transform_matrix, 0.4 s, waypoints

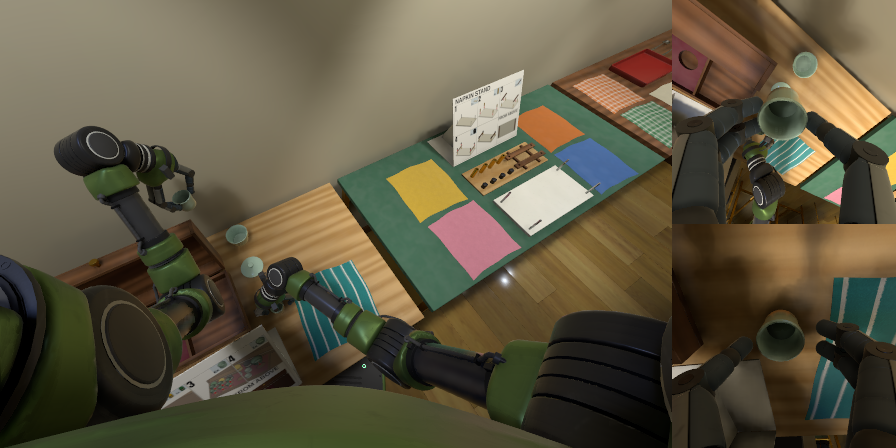R 296 212 45, 0 0 -100, 57 -82 0, 63, tips 0 -40 145, 12 39 147, -12 40 146. L 489 430 387, 0 0 -100, 90 -44 0, 38, tips 0 28 145, 12 -28 146, -12 -27 146. Base. Head 3 60. Camera 100 6 964, 49 2 -87, 5 -100 0
right matrix: 0.821 0.570 0.003 0.296 0.570 -0.821 -0.001 0.212 0.001 0.002 -1.000 0.045; gripper: 0.063; thumb: 0.000 -0.040 0.145; index: 0.012 0.039 0.147; middle: -0.012 0.040 0.146
left matrix: 0.440 0.898 -0.003 0.489 0.898 -0.440 -0.004 0.430 -0.005 -0.001 -1.000 0.387; gripper: 0.038; thumb: 0.000 0.028 0.145; index: 0.012 -0.028 0.146; middle: -0.012 -0.027 0.146
base: 0.000 0.000 0.000
head: 0.051 1.051

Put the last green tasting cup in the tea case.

right matrix: 0.821 0.570 0.003 0.296 0.570 -0.822 0.001 0.212 0.003 0.001 -1.000 0.042; middle: -0.012 0.039 0.146
left matrix: 0.439 0.898 -0.003 0.489 0.898 -0.440 -0.004 0.429 -0.005 -0.001 -1.000 0.387; gripper: 0.024; thumb: 0.000 0.020 0.143; index: 0.012 -0.021 0.145; middle: -0.012 -0.021 0.144
base: 0.000 -0.001 -0.001
head: 0.065 1.045
